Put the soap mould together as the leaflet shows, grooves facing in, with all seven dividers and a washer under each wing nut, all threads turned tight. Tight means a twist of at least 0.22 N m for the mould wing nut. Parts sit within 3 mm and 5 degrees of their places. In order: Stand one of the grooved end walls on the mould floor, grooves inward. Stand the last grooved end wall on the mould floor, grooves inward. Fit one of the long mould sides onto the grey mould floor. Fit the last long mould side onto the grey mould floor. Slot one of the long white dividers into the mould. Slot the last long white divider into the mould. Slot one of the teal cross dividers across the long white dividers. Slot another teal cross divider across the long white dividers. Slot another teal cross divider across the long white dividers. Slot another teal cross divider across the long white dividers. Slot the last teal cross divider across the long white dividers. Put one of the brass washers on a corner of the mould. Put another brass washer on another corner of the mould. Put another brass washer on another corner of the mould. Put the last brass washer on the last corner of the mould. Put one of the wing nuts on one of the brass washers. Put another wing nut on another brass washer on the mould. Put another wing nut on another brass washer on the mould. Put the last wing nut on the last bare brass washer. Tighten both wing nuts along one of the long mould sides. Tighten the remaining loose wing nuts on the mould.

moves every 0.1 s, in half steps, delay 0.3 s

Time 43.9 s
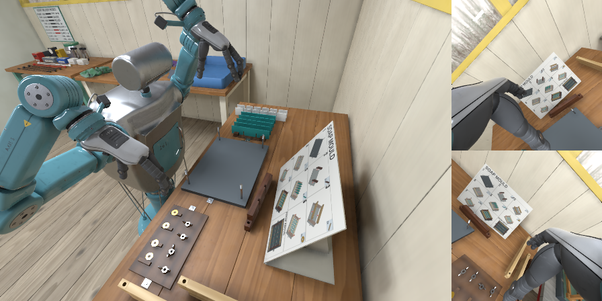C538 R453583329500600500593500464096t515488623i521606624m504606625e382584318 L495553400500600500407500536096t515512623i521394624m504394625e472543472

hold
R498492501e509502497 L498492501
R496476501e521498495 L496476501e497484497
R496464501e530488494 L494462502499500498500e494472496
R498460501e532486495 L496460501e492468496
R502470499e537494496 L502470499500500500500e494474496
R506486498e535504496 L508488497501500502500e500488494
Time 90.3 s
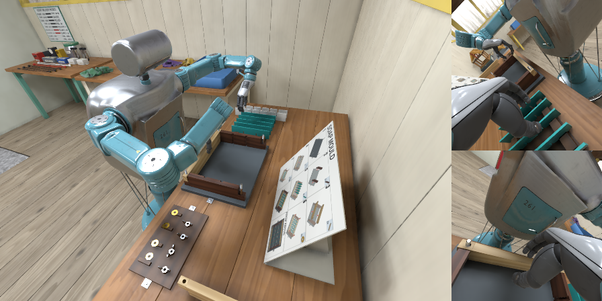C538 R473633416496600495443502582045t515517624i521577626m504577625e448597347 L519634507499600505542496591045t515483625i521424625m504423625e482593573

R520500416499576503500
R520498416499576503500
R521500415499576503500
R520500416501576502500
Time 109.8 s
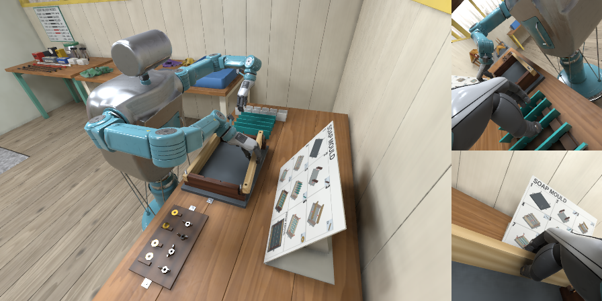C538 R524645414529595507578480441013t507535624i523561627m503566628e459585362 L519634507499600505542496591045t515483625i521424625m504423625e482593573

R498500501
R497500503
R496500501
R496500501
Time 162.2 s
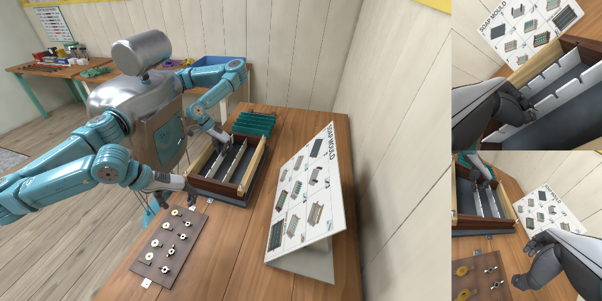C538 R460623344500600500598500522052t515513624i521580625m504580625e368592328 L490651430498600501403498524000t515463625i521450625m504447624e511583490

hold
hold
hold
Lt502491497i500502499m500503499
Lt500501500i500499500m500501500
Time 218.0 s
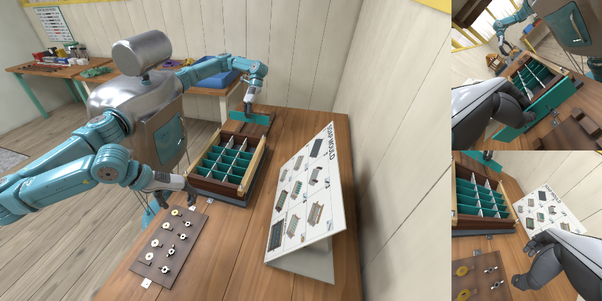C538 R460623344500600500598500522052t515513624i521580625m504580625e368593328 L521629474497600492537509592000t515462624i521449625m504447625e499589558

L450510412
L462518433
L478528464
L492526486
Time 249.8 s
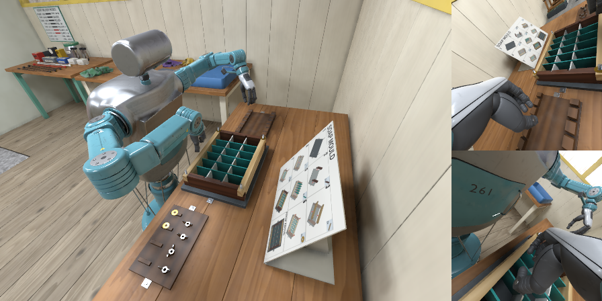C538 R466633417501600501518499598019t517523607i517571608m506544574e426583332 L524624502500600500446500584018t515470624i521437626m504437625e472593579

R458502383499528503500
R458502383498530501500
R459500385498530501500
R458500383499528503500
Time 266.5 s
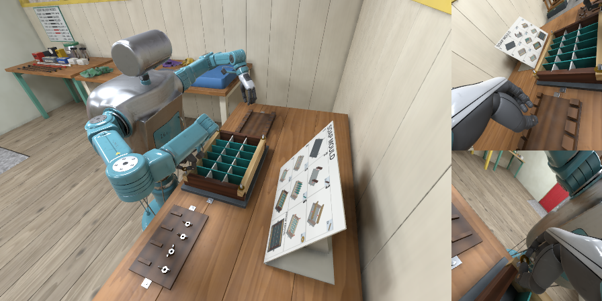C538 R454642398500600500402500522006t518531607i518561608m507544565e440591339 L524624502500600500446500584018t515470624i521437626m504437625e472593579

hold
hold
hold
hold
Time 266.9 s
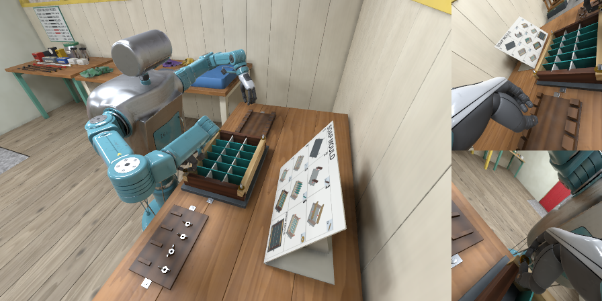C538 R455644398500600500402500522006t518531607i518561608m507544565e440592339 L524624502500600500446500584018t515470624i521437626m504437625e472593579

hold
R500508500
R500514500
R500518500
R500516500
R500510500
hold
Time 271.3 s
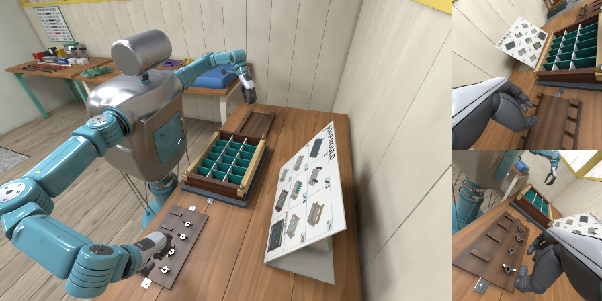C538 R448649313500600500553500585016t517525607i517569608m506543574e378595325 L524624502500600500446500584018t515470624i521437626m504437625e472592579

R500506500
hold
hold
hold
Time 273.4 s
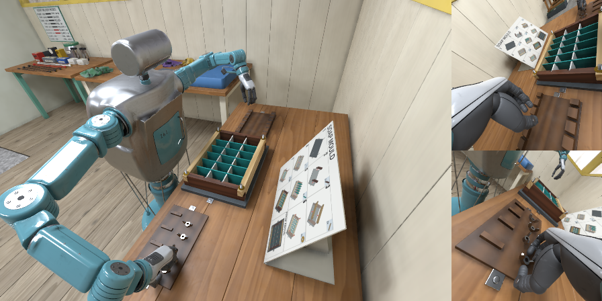C538 R448665314500600500552500586016t517525607i517569608m506543574e381598325 L524624502500600500446500584018t515470624i521437626m504437625e472592579

hold
Rt501504500i500496500
Rt501505500i501495500
Ri501495500
Ri500495500
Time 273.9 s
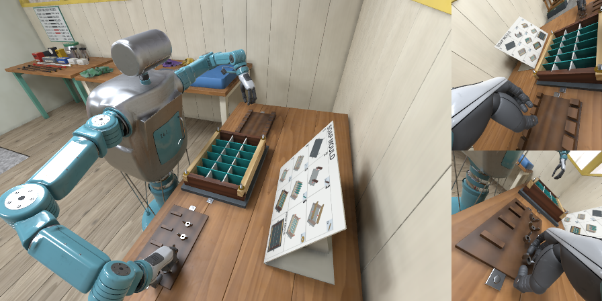C538 R448665314500600500552500586016t517525607i517569608m506543574e381598325 L524624502500600500446500584018t515470624i521437626m504437625e472592579

Ri500495500
Rt500501500i500495500
Rt500503500i501495500
Rt500504500i500497500
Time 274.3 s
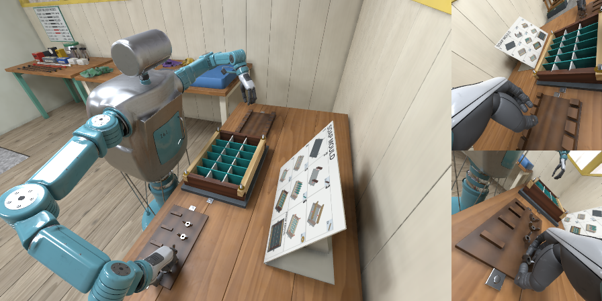C538 R448665314500600500552500586007t518530607i518562608m507543574e381598325 L524624502500600500446500584018t515470624i521437626m504437625e472592579

Rt500501499i500498499
Rt501503497i501496497m500500498
Rt500505496i501494496m500500497
Rm500500497
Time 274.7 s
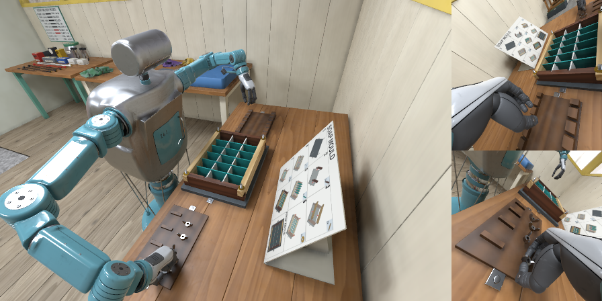C538 R448665314500600500552500586004t517532607i518559609m507543574e381598325 L524624502500600500446500584018t515470624i521437626m504437625e472592579

R500496500t500506498i501493497m500500497
R500486500m500500497
R500472500m500500497
R500454500
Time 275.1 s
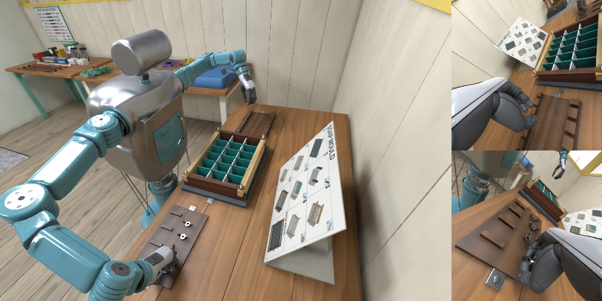C538 R448665314500600500552500586003t518533606i518559608m507543571e381598325 L524624502500600500446500584018t515470624i521437626m504437625e472592579

R500440500m500500497
R500432500
R502430506
R511428517m500500497
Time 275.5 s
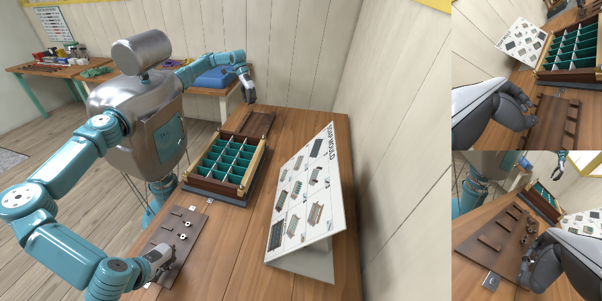C538 R448658314500600500552500586003t518533606i518559608m507543568e379596325 L524624502500600500446500584018t515470624i521437626m504437625e472592579

R524432536500498500500
R543452563
R558476587500496500500m500501499
R568492601
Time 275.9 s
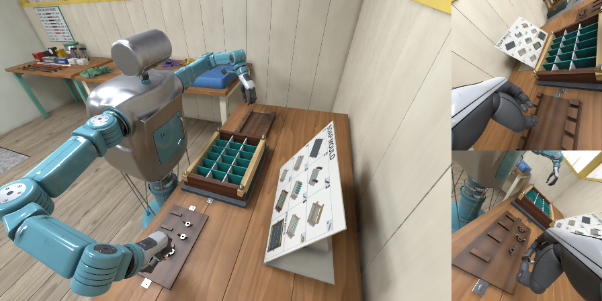C538 R450643316500600500552500586003t518533606i518559608m507543565e378594325 L524624502500600500446500584018t515470624i521437626m504437625e472592579

R570498606500496500500e547496493
R570500606e555494494
R570500606502496499500
R570502606
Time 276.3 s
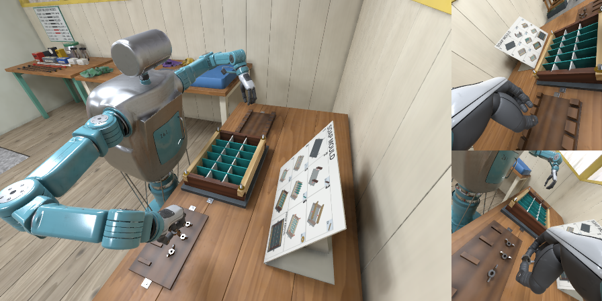C538 R462639334500600499550501587004t518533606i518559608m507544563e386594324 L524624502500600500446500584018t515470624i521437626m504437625e472592579

R572500606501496497500
R569500604
R570500606500496500500e591494515
R570500606e596490524
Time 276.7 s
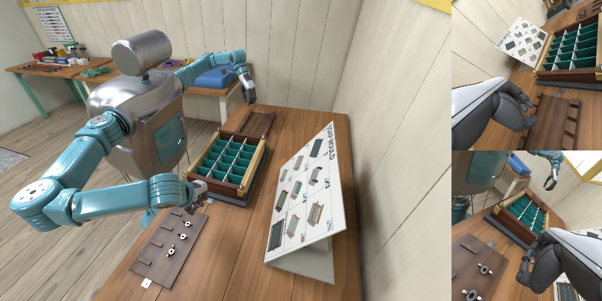C538 R477639356499600500548501588004t518533606i518559608m507544563e401594324 L524624502500600500446500584018t515470624i521437626m504437625e472592579

R571500604501498497500e599492531
R569500604501496497500e598496538
R571500604e599496546
R572498606499496498500e596494556
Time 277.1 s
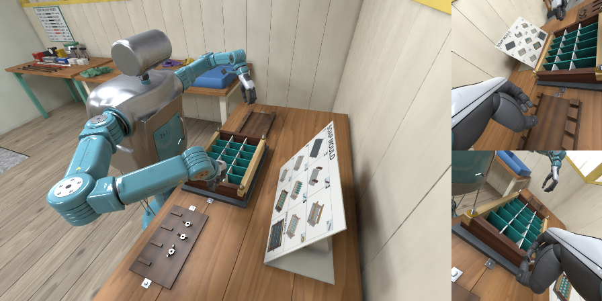C538 R491638378499600499545501589004t518533606i518559608m507544563e420592329 L524624502500600500446500584018t515470624i521437626m504437625e472592579

R569500604e593494565
R569500604502498499500e589496573
R571502604502498499500e584498582
R571502604501496497500e581500591
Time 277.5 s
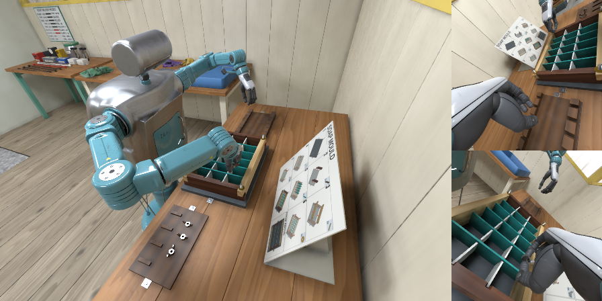C538 R506638400500600499543501590004t518533606i518559608m507544563e441591340 L524624502500600500446500584018t515470624i521437626m504437625e472592579

R572500606499496498500e571502599
R571502604e567504609
R571502604499498498500e558504619
R566500597501496497500e546506624
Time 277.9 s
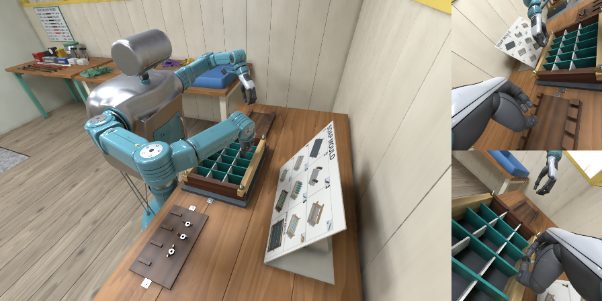C538 R520639422500600500541500591004t518533607i518559608m507544563e458591359 L524624502500600500446500584018t515470624i521437626m504437625e472592579

R558502587e536508623
R544508560
R526514535499500498500
R513510512
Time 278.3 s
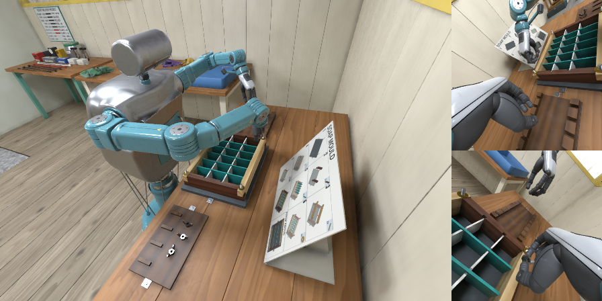C538 R534639443500600500539500592004t518533607i518559608m507544563e468592385 L524624502500600500446500584018t515470624i521437626m504437625e472592579

hold
R502502499
hold
hold
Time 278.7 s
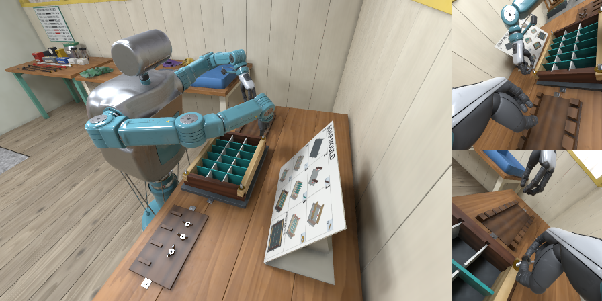C538 R539641450500600500538500592004t518533607i518559608m507544563e469593393 L524624502500600500446500584018t515470624i521437626m504437625e472592579

hold
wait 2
R500506500499508492500
R498512501499518485500
R496514500500526489500
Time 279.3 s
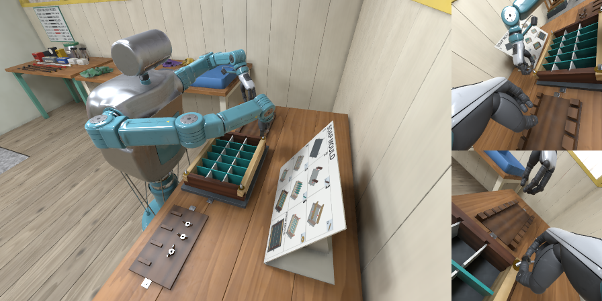C538 R539641450500600500538500592004t518533607i518559608m507544563e469593393 L524624502500600500446500584018t515470624i521437626m504437625e472592579

R496512501500530496500
R498510501500534500500e499494485
R500508500500532500500e498500488
R500506500500522500500e497502493
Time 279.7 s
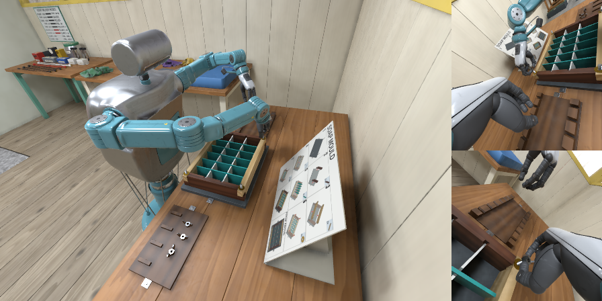C538 R539643450507600499551498586004t518533606i518559608m507544563e468592385 L524624502500600500446500584018t515470624i521437626m504437625e472592579

hold
hold
hold
hold
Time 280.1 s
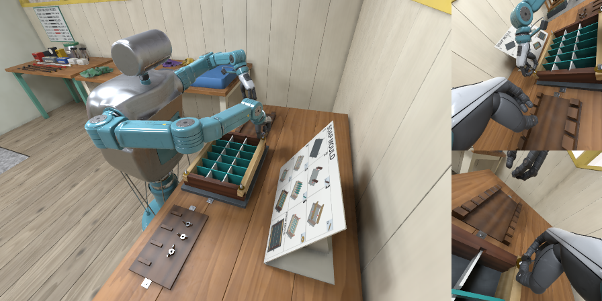C538 R539644450507600497566498575004t518533606i518559608m507544563e468592384 L524624502500600500446500584018t515470624i521437626m504437625e472592579

R500506500501508504500e500510500
R500514500502518506500
R500516500504530505500e500514500
R500510500503542503500e499514498
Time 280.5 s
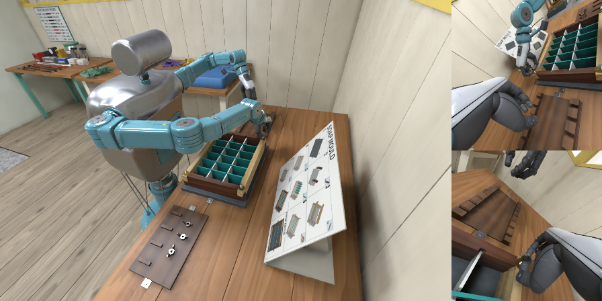C538 R539644450507600497566498575004t518533606i518559608m507544563e468592384 L524624502500600500446500584018t515470624i521437626m504437625e472592579

R499504498503554503500e501506504
R499504498501562502500e502508512
R499504498501568502500
R499504498503570501500
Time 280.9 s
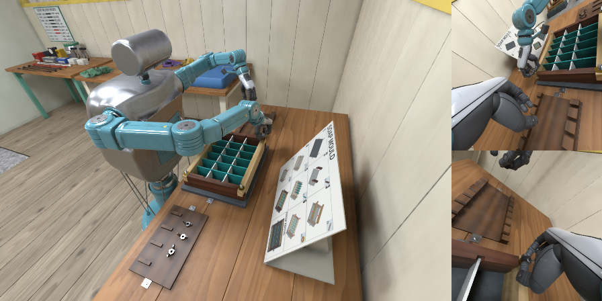C538 R539647450503600499582498557004t517533607i518559608m507544563e468595384 L524624502500600500446500584018t515470624i521437626m504437625e472592579

R499504498503570501500
R497504499501568502500
R497504499501560502500
R499504498501548502500
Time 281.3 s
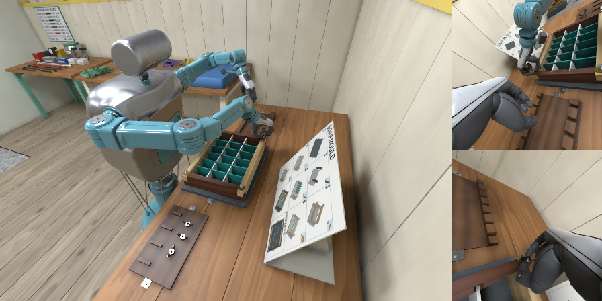C538 R539647450501600500599499512004t518533607i518559608m507544563e469595389 L524624502500600500446500584018t515470624i521437626m504437625e472592579

R499502498501528502500
hold
hold
hold
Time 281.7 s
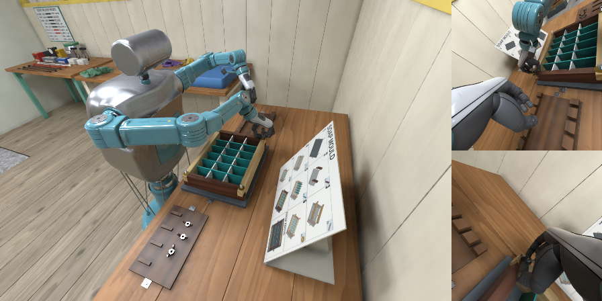C538 R539647449500600501597500474004t517533607i518558608m507544563e470595397 L524624502500600500446500584018t515470624i521437626m504437625e472592579

hold
Rt501503499i501497499
R500500500t499500500i500499500
Rt500499500i500501500
Rt500498500i500502500
Rt500497499i500502499
Rt500497500i500503500
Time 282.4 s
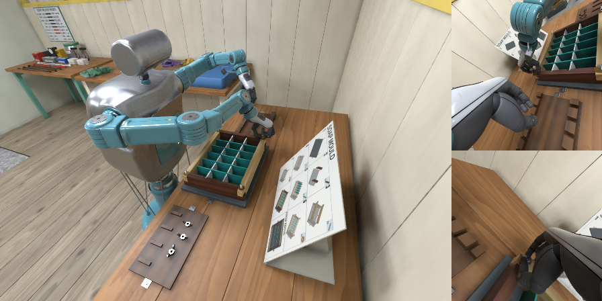C538 R539647449500600500596500472005t517532607i518559608m507544563e470595398 L524624502500600500446500584018t515470624i521437626m504437625e472592579

Rt500492501i499508500m500500502
Rt500496500m500499509
hold
hold
R499492498m499500507
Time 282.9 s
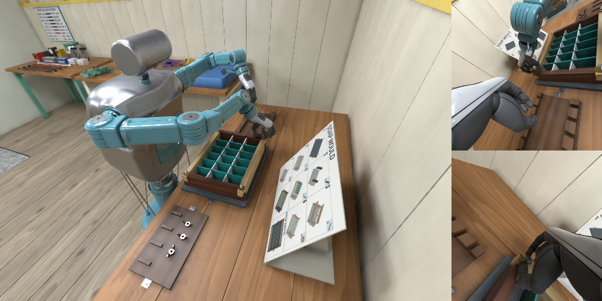C538 R539647449500600500596500472014t517526607i518565608m507544564e470595398 L524624502500600500446500584018t515470624i521437626m504437625e472592579

R499474496m499501508e500478496
R492450484m499502508
R477432466500498500500m500501501
R459444441m500500498
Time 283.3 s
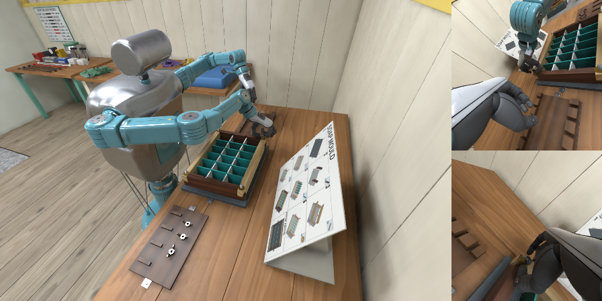C538 R538645449500600500596500472015t517525607i517568608m506543573e470593397 L524624502500600500446500584018t515470624i521437626m504437625e472592579

R440470416500496500500
R431492402m500500498e467488378
R427498397499496503500m500500499e454488378
R425500398499496503500
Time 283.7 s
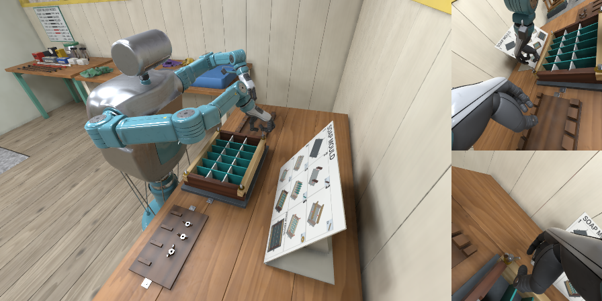C538 R532634441501600500596500473016t517525607i517569608m506544576e467587382 L524624502500600500446500584018t515470624i521437626m504437625e472592579

R425502396
R426502395501496502500
R426502395e414502398
R425502396499496503500
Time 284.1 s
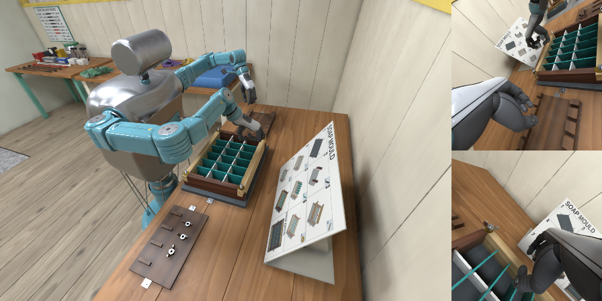C538 R517633420501600500597499476016t517525607i517569608m506544575e456586357 L524624502500600500446500584018t515470624i521437626m504437625e472592579

R425500398499496503500
R427500397
R427502397501496502500
R427502397e366504444
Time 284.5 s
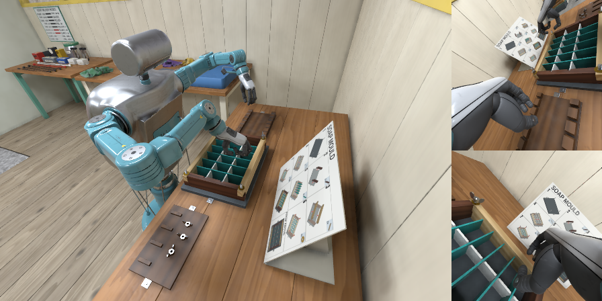C538 R502633398501600500598499479016t517525607i517569608m506544574e437587338 L524624502500600500446500584018t515470624i521437626m504437625e472592579

R427500397501496502500
R427500397499496503500
R425502398499496503500
R425500398500496500500
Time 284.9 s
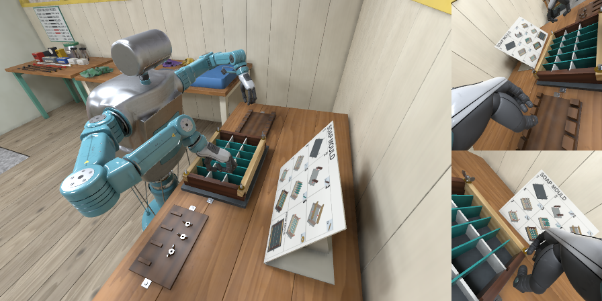C538 R487633377501600501598499481016t517525607i517569608m506544574e410589325 L524624502500600500446500584018t515470624i521437626m504437625e472592579

R427500397
R427500397500498500500
R429500396499496503500
R430506400498496501500
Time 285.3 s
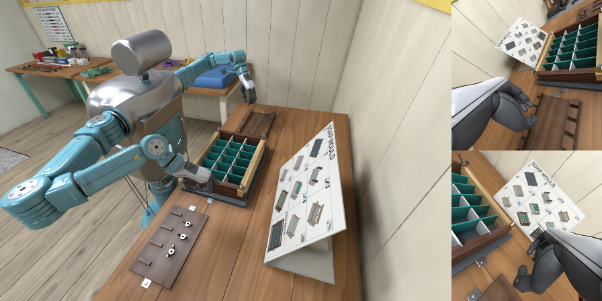C538 R472633356501600500599499484016t517525607i517569608m506544574e380592325 L524624502500600500446500584018t515470624i521437626m504437625e472592579

R433514406500496500500e421512534
R447536426
R467560453
R485578478
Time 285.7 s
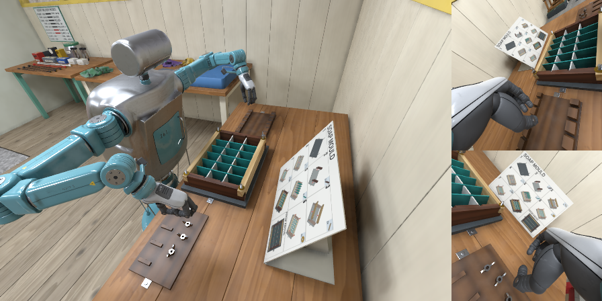C538 R457634335501600500599499486016t517525607i517569608m506544574e359594332 L524624502500600500446500584018t515470624i521437626m504437625e472592579

R495580493
R498570501
R501556502
R500534500
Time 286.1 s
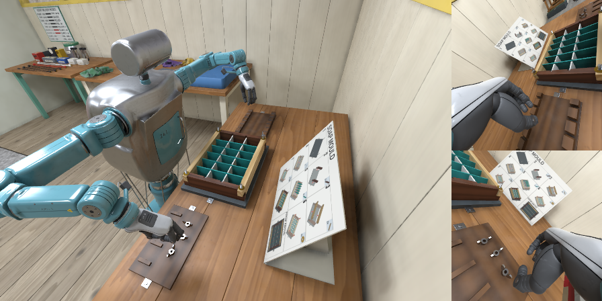C538 R451647326500600501599500487016t517525607i517569608m506544574e355594334 L524624502500600500446500584018t515470624i521437626m504437625e472592579

R500514500
hold
hold
hold
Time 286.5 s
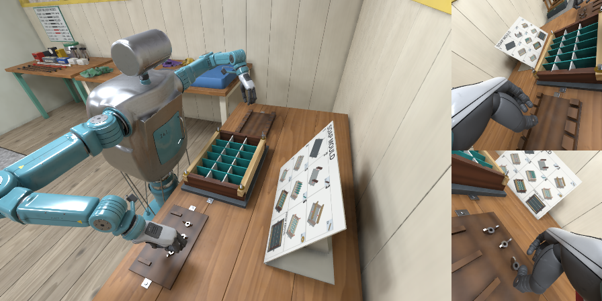C538 R451657326500600501599500487016t517525607i517569608m506544574e356594334 L524624502500600500446500584018t515470624i521437626m504437625e472592579

R500510500500498500500
R498520501
R498528501498500501500
R500530500
R501530502
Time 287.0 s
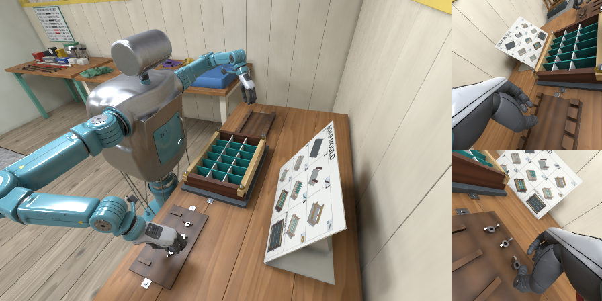C538 R451658326500600500599500488016t517525607i517569608m506544574e356594334 L524624502500600500446500584018t515470624i521437626m504437625e472592579

R500524500
R498514501
hold
hold
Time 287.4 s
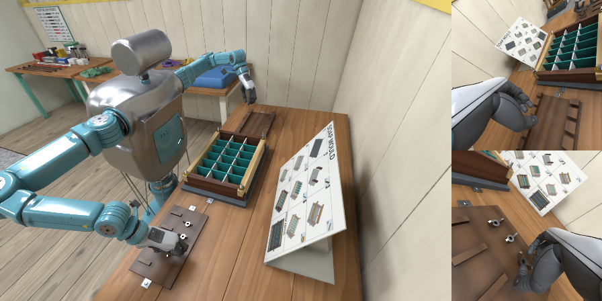C538 R451664326500600500599500487016t517525607i517569608m506544574e358594333 L524624502500600500446500584018t515470624i521437626m504437625e472592579

hold
Rt500505500i500495500
hold
Ri500495500
Rt500502500i501495500
